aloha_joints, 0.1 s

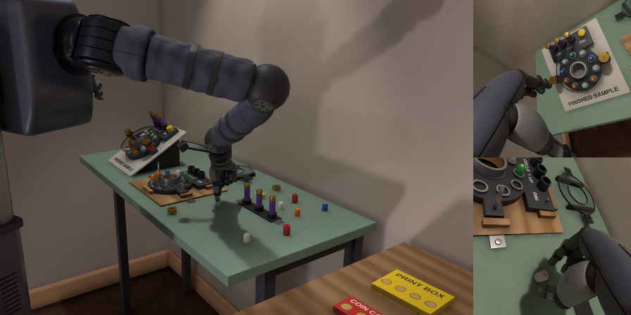R joints 66 61 -109 110 23 -33 63, 464 -231 36, 0 0 -100, 91 42 0, 15, tips 15 26 124, 15 68 125, 6 43 74, -10 40 66, -21 39 60. L joints 40 81 -39 129 63 -65 38, 461 315 273, 1 0 -100, -99 17 -1, 96, tips 15 12 123, 21 -106 124, 4 -106 125, -13 -107 122, -28 -104 102. Torso joints 780. Base. Camera -576 -920 526, 82 49 -29, 52 -86 1
[0.699, 1.409, -0.681, 2.243, 1.101, -1.135, 0.670, 1.00, 0.015, 0.012, 0.123, 0.021, -0.106, 0.124, 0.004, -0.106, 0.125, -0.013, -0.107, 0.122, -0.028, -0.104, 0.102, 1.159, 1.057, -1.908, 1.922, 0.400, -0.573, 1.106, 0.16, 0.015, 0.026, 0.124, 0.015, 0.068, 0.125, 0.006, 0.043, 0.074, -0.010, 0.040, 0.066, -0.021, 0.039, 0.060, 0.780, 0.000, 0.000, 0.000]

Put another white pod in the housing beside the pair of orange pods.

[0.699, 1.410, -0.681, 2.244, 1.101, -1.134, 0.671, 1.00, 0.015, 0.012, 0.123, 0.021, -0.106, 0.124, 0.004, -0.106, 0.125, -0.013, -0.107, 0.122, -0.028, -0.104, 0.102, 1.123, 1.044, -1.895, 1.898, 0.364, -0.562, 1.126, 0.16, 0.015, 0.025, 0.124, 0.015, 0.068, 0.125, 0.006, 0.043, 0.074, -0.010, 0.040, 0.066, -0.021, 0.039, 0.059, 0.780, 0.000, 0.000, 0.000]
